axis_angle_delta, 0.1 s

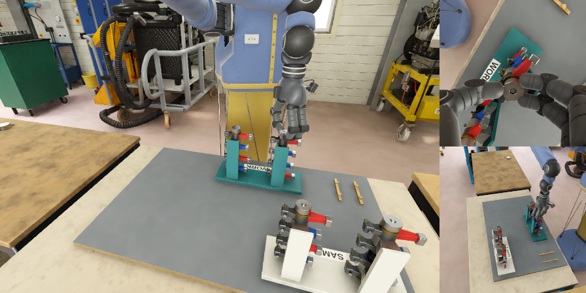R 719 -14 195, 1 -1 -100, 97 26 1, 19, tips 0 -23 159, 15 17 160, -15 18 160. Base. Camera 1341 -215 525, -86 0 -51, 1 100 -1

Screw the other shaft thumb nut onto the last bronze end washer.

position: 0.0 0.1 0.0; rotation: 0.00 0.01 -1.00 6.4; gripper: 0.4; thumb: 0.0 0.6 -0.3; index: 0.0 -0.4 -0.2; middle: 0.0 -0.6 -0.3
base: 0.0 0.0 0.0
